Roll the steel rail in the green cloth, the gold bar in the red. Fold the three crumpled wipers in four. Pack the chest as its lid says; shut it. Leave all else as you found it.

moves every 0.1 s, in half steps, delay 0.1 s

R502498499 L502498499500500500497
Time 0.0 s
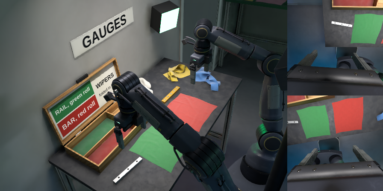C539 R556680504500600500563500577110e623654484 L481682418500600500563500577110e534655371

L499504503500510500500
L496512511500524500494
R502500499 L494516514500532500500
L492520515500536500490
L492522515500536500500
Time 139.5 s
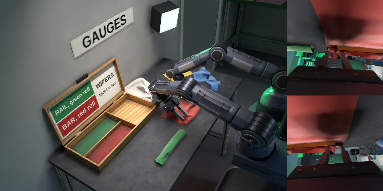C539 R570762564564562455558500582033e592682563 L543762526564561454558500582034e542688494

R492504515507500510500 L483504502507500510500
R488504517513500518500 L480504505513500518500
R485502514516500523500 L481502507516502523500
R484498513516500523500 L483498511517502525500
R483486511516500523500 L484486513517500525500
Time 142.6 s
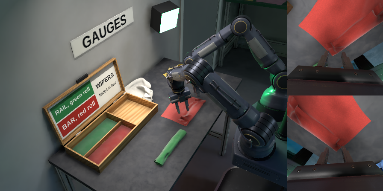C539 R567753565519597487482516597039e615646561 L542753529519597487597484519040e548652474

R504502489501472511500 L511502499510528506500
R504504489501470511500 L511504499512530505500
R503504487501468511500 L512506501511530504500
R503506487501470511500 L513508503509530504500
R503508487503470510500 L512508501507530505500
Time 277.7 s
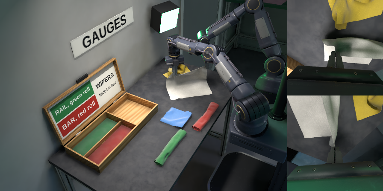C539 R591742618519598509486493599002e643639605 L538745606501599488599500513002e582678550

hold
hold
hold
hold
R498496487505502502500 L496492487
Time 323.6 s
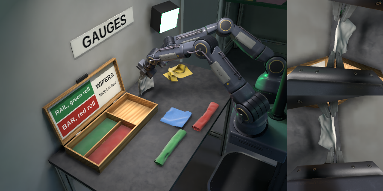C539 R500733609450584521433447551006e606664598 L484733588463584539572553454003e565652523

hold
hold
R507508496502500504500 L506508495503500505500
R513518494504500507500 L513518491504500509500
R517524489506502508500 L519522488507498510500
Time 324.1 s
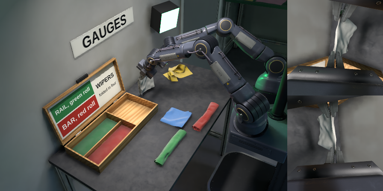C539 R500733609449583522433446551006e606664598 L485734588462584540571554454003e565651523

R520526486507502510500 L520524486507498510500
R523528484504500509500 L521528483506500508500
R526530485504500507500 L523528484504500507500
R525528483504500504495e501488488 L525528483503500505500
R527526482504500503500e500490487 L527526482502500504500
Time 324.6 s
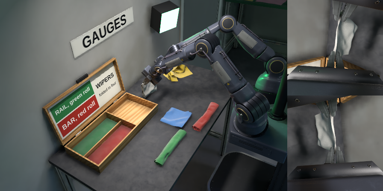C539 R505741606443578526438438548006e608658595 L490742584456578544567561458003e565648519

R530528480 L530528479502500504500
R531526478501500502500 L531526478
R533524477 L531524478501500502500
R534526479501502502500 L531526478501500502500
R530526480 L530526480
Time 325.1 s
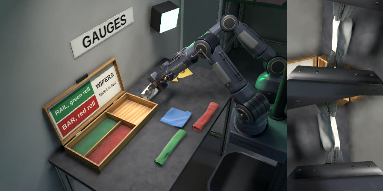C539 R512748600441576527439436547004e608654590 L497749579454576545565564459003e564647516

R529526481 L528526479
R530528480 L528528479
R530528480 L529528481
R529528481 L529526481
R527526482 L527526482e478510487
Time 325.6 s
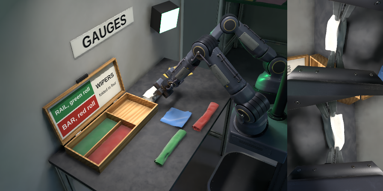C539 R520756595441576527440436547004e606652583 L505757574454576545565564459003e561647513

R525526483 L525524483e478512487
R523524484 L523524484e483512493
R522522487 L521522485e487512497
R519518488 L519516488e488510499
R513510494 L512508492e493506499
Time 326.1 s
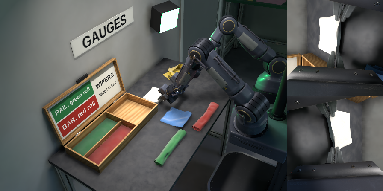C539 R526763591441576528440436547004e605654584 L511764569454576545565564459003e557650511

Le496504502
L502500499
hold
hold
hold
R502498499501500502510 L500498500500500500510
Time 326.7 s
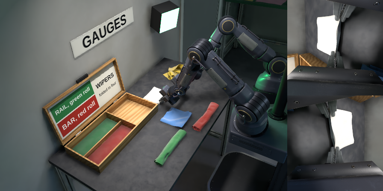C539 R527765590441576527440436547004e605655585 L512765568454576545565564459003e556650511

R502496499501500502520 L502496499500500500520
R502494499
R505494497 L505494497
R510494493 L510492493
R517492489 L515490490
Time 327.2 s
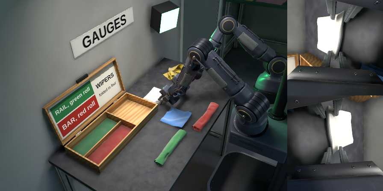C539 R528764590440575528440435547024e605655585 L512765568454576545565564459023e556650511

R521488485 L521486487
R523482484 L523482484
R523474484 L523476484
R523468484500500500510 L522466487500500500510
R517460489 L517458489
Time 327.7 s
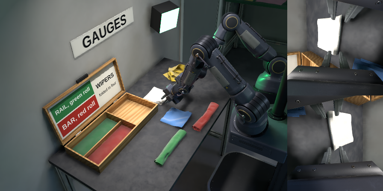C539 R532760586440575528440435547024e608650585 L517761565454576545565564459023e559645508

R511456495 L511458495
R505472497 L505472497
hold
R500498500
hold
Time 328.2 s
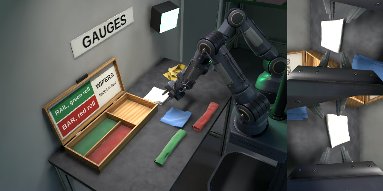C539 R535752585440575528440435547034e613644583 L520753563454576545565564459033e566639505

hold
hold
hold
R512490514502494490504 L504494498496498497500
R521480528503490483508 L504488496495496494503
R527472536502488481500 L509484496491494491500
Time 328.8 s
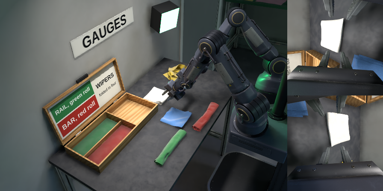C539 R536751587443578527436438545034e614643582 L520752563454578544567562459033e567638506

R530474541501486479511 L509484496490492489505
R532478547500482478500 L512482496490490489500
R533480548502480477500 L511484495489490487506
R533484548502478477500 L513484496491490487500
R532488547502476477500 L513486494493490486500
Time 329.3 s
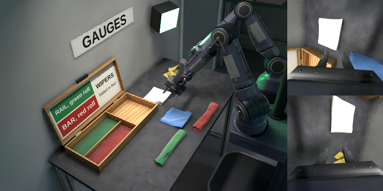C539 R544745599456588520419452533045e625640592 L522748562460586533576551459039e582635514

R531494549502476477500 L513490494494490487500
R530498550502476477500 L514492493496488487504
R528502551500476478500 L515492495495488485500
R529504557500472478500 L518492496495488485500e528510524
R527506558499472480500 L520494495496488487500e527510522
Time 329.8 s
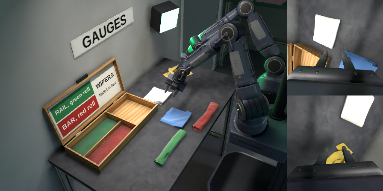C539 R552744613472595512405471514045e633645607 L526746561469592525586538465043e591635520

R527506558499472480500 L520494495495486485500e521508519
R525506555499470480500 L520494495495484485500e515508517
R524508553500470482500 L521496496495484485503e515510517
R522508549499472485500 L523498497495486485500e513512518
R522510545498474487500 L521498496495484485500
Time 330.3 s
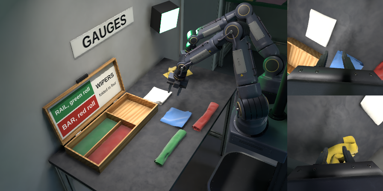C539 R559747628487599506402488487045e636653617 L531745560480596517594524476043e597637525

R522512540498476487500 L521500496493482486500
R520518535497476490500 L523500497493482486500
R518524531498476492500 L525502501491482487500
R519528529498476492500 L525502501491480487500
R517528525498480492500 L522504500491482487500
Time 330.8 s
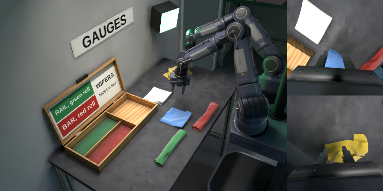C539 R564752639496600501406497465045e636660622 L537745560491599507599510492046e601640530

R512524519499484494500 L520504499492484488500
R507516510501490497500 L511502499495490494500
L504500498499496498500
hold
hold
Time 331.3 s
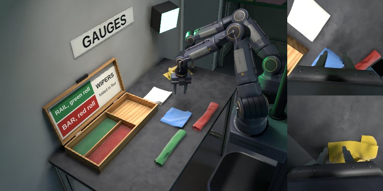C539 R566757642500600501410500456045e635665625 L540746561497600502600503501046e602643533

hold
hold
hold
R500496496
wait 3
R499508498
R499520498
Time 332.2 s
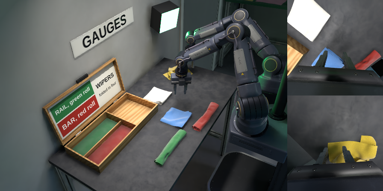C539 R566756642500600501410500456045e635664625 L540746561497600502600503501046e602643533

R499526498
R499526498
R499526498500500500500
R499524498
R501524497
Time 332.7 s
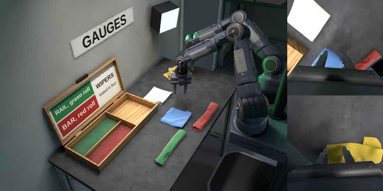C539 R565762642500600500410500456045e634668626 L540746561497600502600503501046e602643533

R501520497
R501518497
R501514497
R499508498
R499500498
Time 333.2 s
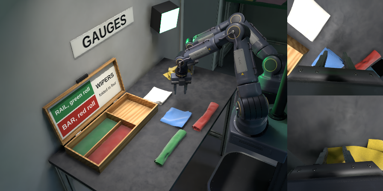C539 R565769642500600500410500456045e632671627 L540746561497600502600503501046e602643533

hold
hold
R501500497
hold
R501500497500500500494
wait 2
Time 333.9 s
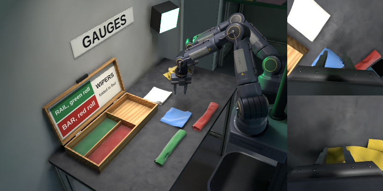C539 R565769642500600500410500456045e632671627 L540746561497600502600503501046e602643533

hold
hold
hold
R501500497500500500494
R498500496
R496500496500500500494
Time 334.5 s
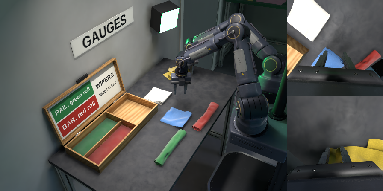C539 R565769642500600500410500456033e632671627 L540746561497600502600503501046e602643533

R496500496
R497500495500500500494
R496500493
R496500493500500500494
R496500496
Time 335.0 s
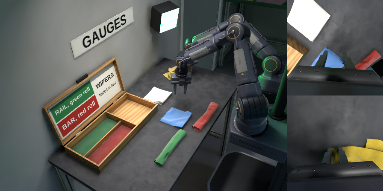C539 R564769642500600501410500456021e631671626 L540746561497600502600503501046e602643533

R496500496500500500493
R496500496
R497500495500500500495
R495500494
R495500494
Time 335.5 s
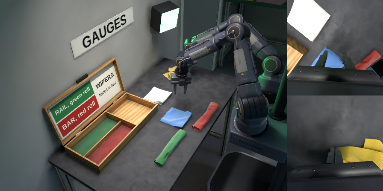C539 R563769641500600501410500456002e630672626 L540746561497600502600503501046e602643533

R495500494
hold
R497500495
hold
hold
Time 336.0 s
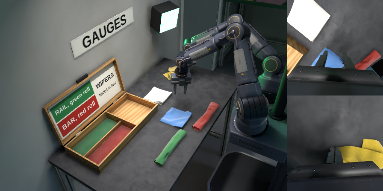C539 R562769640500600501410500456002e629672626 L540746561497600502600503501046e602643533

hold
R507484496
R514466497
R520452499500502500500
R525448496
R531450496500502500500
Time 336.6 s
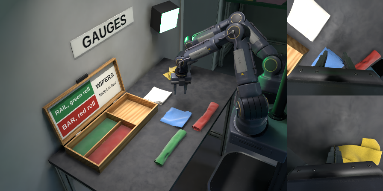C539 R564763640500600500410500456002e632668625 L540746561497600502600503501046e602643533

R538450495
R545450491500504500500
R550450488500506500500
R553456485499506498500
R553464480499504498500
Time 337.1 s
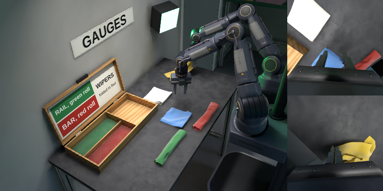C539 R575750639499600501409499459002e644656623 L540746561497600502600503501046e602643533

R550478470500504500500e542470490
R547492463500506500500
R547498456500508500500
R547498452499508498500
R548498449499506498500
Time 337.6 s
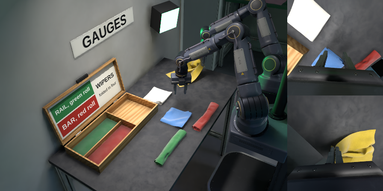C539 R588745631499600501407500464002e655646618 L540746561497600502600503501046e602643533

R546500448500506500500
R538500452
R531504455498504501500
R526512453497504499500
R523520453499504498500
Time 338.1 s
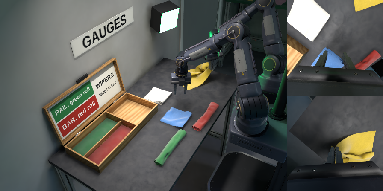C539 R599746618499600500405499468002e661640612 L540746561497600502600503501046e602643533

R518526451500504500500
R514528453
R512530456500502500500
R507526465
R503516479
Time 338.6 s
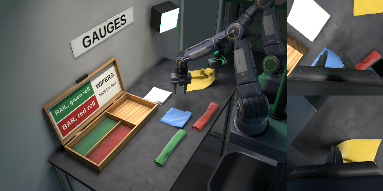C539 R603753606500600500404500471002e659639611 L540746561497600502600503501046e602643533

hold
hold
hold
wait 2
L513500516499498498500
L526504534499496498500e516518519
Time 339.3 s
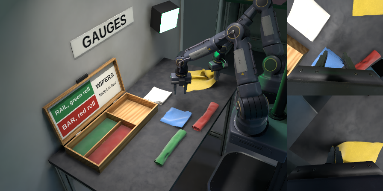C539 R604755604500600500404500471002e657640612 L540746561497600502600503501046e602643533

L531506545499496498500e521524525
L531506549498494496500
L534510550498494496500
L535512552499494498500
L532512551500494500500
